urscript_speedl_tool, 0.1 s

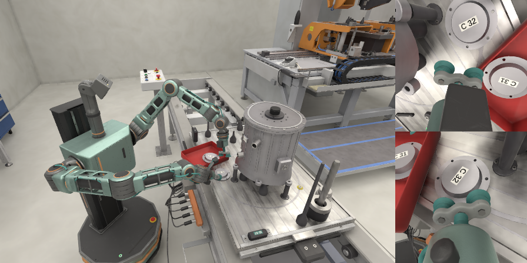R 89 796 872, 45 63 63, 81 0 -59, 40. L 148 750 982, 10 94 -34, -79 28 54, 40. Camera 830, 0 51 86, 100 1 0

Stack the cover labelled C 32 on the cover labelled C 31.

speedl(in_tool([-0.001, 0.004, 0.007, 0.00, 0.00, 0.00]), a=5) # right
rq_move(0) # right
speedl(in_tool([-0.009, -0.019, 0.051, -0.45, -0.16, -0.01]), a=5) # left
rq_move(0) # left
